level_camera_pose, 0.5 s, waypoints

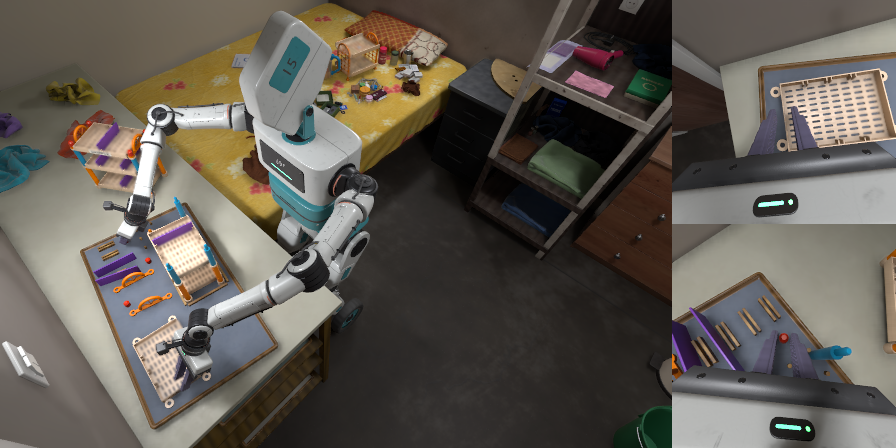R -735 1179 807, -54 84 9, 15 -1 99, 24. L -401 1152 300, -36 88 -29, -63 0 77, 27. Base. Camera 1218, 2 80 60, 100 -3 0
R316795452446584509515499599024 L400788325464588471437500577027 B500500500

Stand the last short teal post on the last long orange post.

R316785452448585509515500599024
